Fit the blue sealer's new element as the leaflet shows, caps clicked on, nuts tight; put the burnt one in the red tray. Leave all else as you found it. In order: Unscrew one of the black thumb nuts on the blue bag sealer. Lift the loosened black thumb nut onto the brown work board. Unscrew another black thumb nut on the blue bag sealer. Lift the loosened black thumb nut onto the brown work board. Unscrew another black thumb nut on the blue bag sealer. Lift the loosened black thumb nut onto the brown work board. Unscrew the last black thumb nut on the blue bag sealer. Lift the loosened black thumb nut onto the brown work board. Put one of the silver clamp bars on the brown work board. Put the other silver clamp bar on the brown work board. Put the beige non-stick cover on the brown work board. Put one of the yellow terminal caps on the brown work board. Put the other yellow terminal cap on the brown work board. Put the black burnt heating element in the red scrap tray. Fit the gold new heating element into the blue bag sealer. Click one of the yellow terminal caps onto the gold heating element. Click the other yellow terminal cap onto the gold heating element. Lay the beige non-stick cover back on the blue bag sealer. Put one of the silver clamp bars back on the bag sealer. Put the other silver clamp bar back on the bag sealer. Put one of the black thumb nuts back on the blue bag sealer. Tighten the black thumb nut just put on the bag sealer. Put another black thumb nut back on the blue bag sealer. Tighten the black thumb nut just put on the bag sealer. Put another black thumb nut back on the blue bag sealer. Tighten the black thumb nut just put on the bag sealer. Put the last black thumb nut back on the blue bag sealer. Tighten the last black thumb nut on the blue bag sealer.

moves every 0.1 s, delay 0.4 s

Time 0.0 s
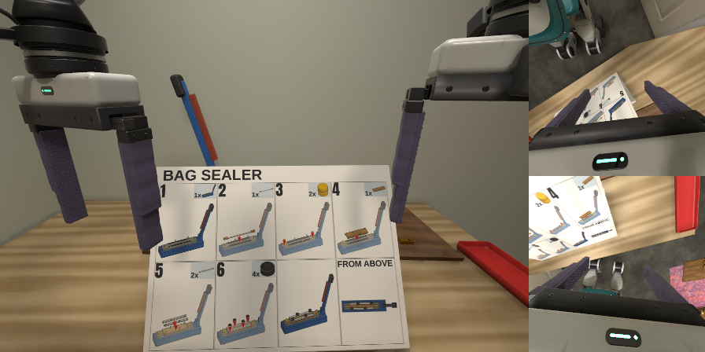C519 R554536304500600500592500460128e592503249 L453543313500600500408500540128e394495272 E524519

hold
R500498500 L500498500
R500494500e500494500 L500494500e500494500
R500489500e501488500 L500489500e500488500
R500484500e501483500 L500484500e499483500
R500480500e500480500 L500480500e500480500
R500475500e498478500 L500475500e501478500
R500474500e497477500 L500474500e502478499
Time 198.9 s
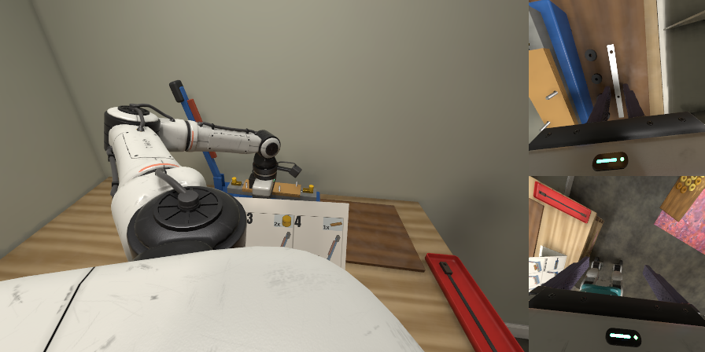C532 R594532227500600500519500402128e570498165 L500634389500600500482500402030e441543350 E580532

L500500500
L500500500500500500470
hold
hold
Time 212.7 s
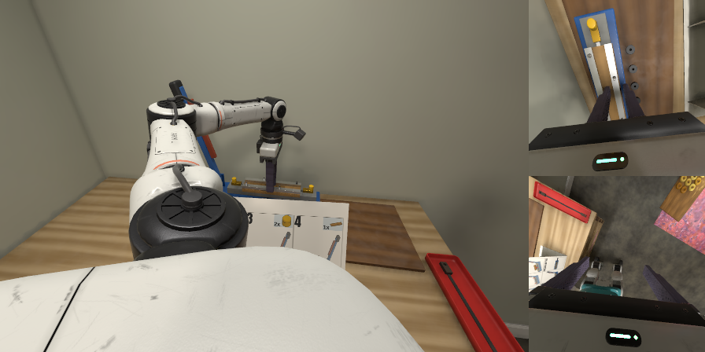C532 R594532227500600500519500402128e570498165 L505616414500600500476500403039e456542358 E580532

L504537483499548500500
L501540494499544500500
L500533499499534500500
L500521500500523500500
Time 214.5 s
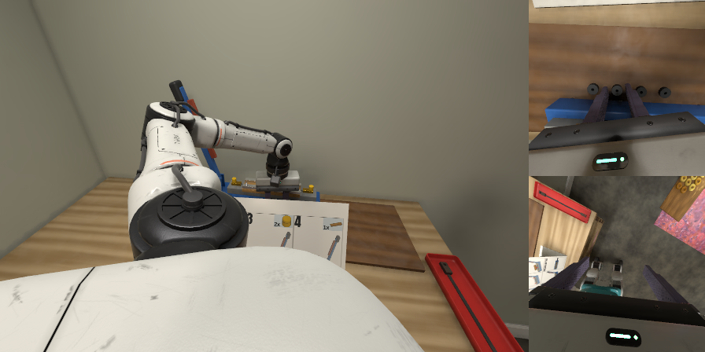C532 R594532227500600500519500402128e570499165 L509640400500600500400500497040e454543357 E580532

hold
hold
hold
hold
hold
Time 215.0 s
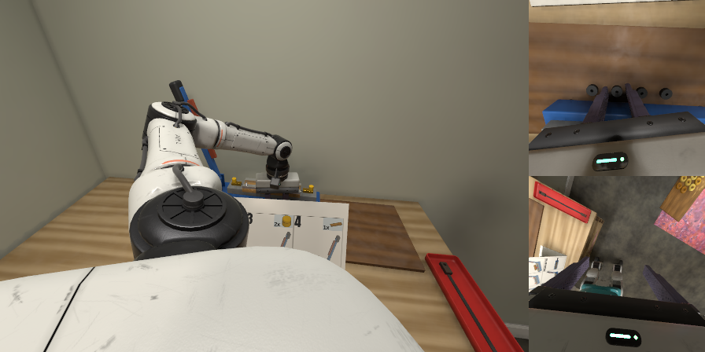C532 R594532227500600500519500402128e570499165 L509640400500600500400500497037e455543358 E580532

hold
L500492500500492500500
L500482500500483500500
L500474500500469500500e490501496
L500469500500457500500e492501496
L501466502500450500500e494499497
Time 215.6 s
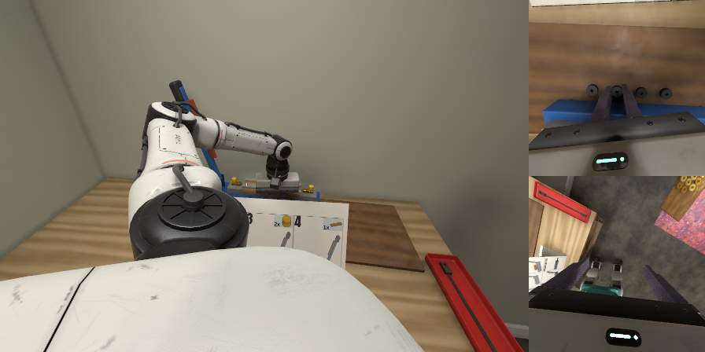C532 R594532227500600500519500402128e570499165 L509640399500600500400500495025e455543358 E580532

L502465505500448500500e499498499
L503467511500447500500e504500502
L503470516500447500500e511500505
L505473521500448500500e515501507
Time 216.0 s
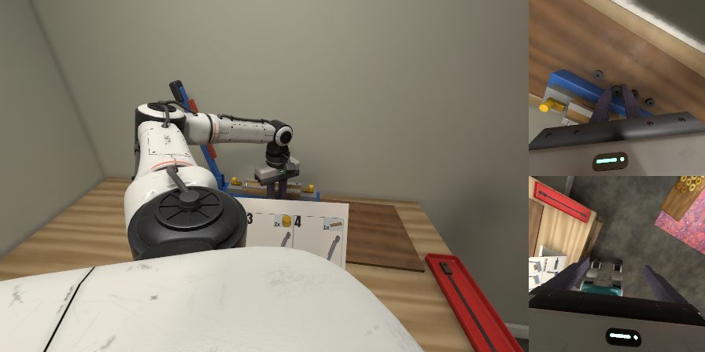C532 R594532227500600500519500402128e570499165 L509628400500600500416500445025e451543356 E580532

L506477523500450500500
L505488520500459500500
L503500514500470501500
L502506508501483500500
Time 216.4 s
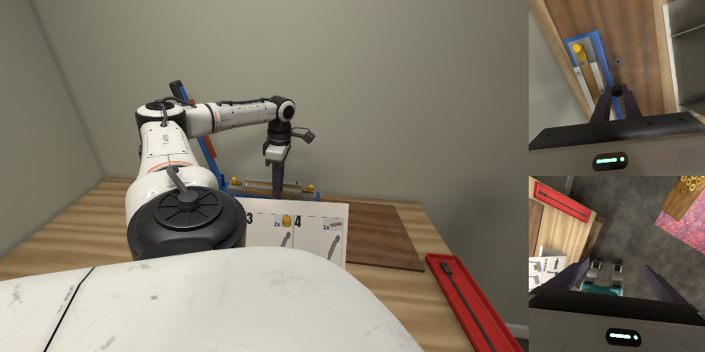C532 R594532227500600500519500402128e570499165 L511612407500600500492500400025e454543357 E580532

L500508503501494500500
L499506500
hold
L500500500500500500500
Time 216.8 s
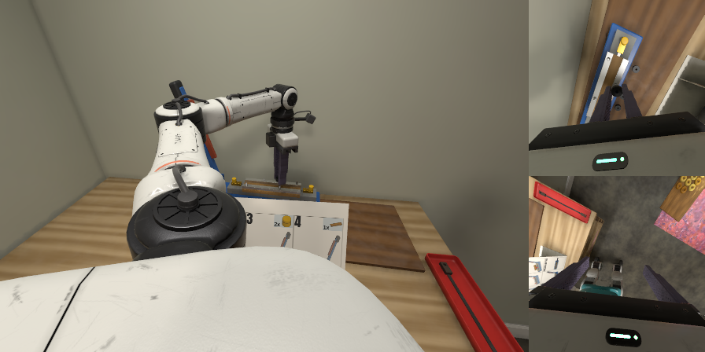C532 R594532227500600500519500402128e570499165 L513610413500600500539500408025e460543360 E580532

L500500500
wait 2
L501501500
L501502500500502500500
L501504500
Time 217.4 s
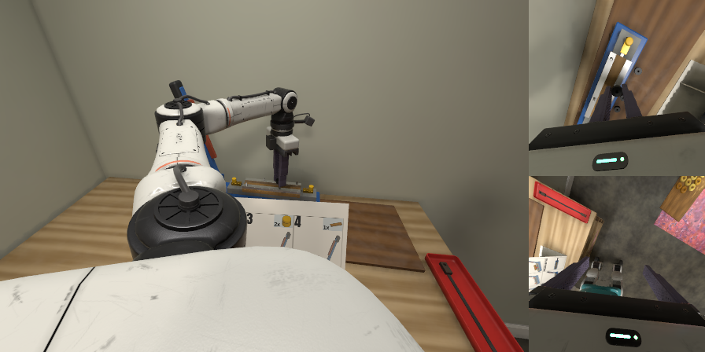C532 R594532227500600500519500402128e570499165 L512611413500600500540500408025e460543359 E580532

L501504500500501500500
L501504501
L500504501
L500504500
L500504500
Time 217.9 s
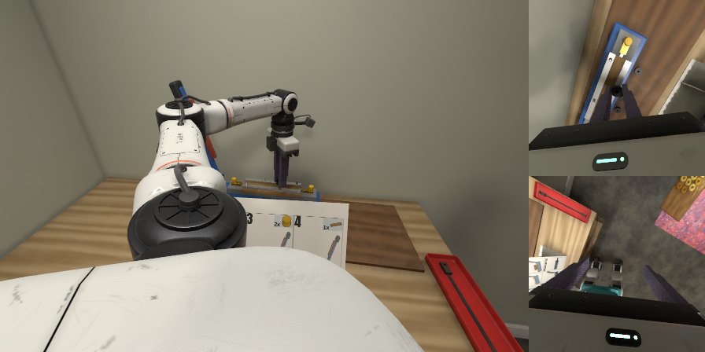C532 R594532227500600500519500402128e570499165 L513613413500600500538500408025e460543360 E580532

L500506500
L500505500
L500503500
hold
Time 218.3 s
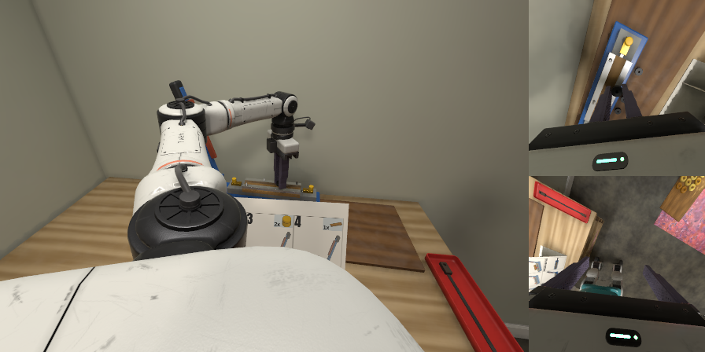C532 R594532227500600500519500402128e571499165 L513614414500600500538500407025e460543360 E580532

hold
hold
L501500500500525500500
L501501500500550500500
L501501500500557500500
